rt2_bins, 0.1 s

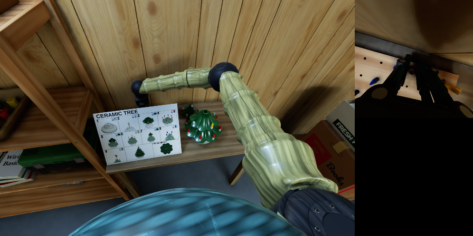R 924 -60 52, 24 -4 -97, -16 -99 0, 24. Base. Head -19 49. Camera 124 -25 846, 62 -21 -76, -32 -95 0

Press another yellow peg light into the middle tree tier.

0 128 128 128 128 128 128 255 128 128 128 128 128
